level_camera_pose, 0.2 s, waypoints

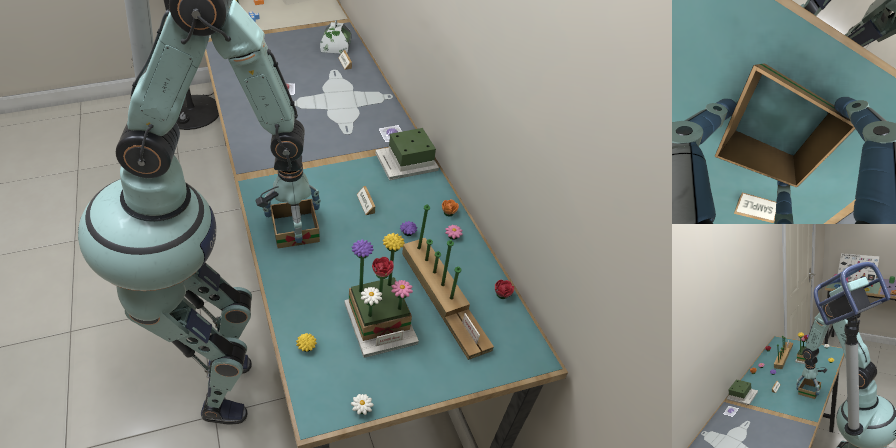R -111 1053 1031, 0 100 0, -20 0 98, 122, tips 0 -66 147, 61 35 147, -61 35 147. Base. Camera 1944, 0 72 69, 100 1 0
R472763508500600500480500598122t500500500i500500500m500500500 B500500500

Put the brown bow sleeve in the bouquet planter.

R472763508500600500480500598116t500500501i496498501m504498501
